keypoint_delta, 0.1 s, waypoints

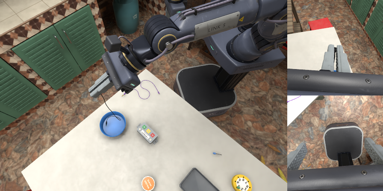R 106 500 590, 0 100 0, -19 0 98, 110. L -141 383 207, -78 51 -36, -42 0 91, 4. Camera 751, -3 89 45, 100 3 0

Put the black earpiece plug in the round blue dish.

R501500500499500500499500500 L487533484497498503501498495
